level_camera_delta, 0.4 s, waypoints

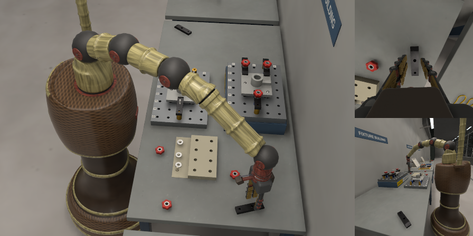R 289 1375 813, 0 100 1, 24 1 -97, 42. Base. Camera 1427, 0 74 67, 100 0 0

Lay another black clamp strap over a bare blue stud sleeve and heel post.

R495509498500500500500 B500500500
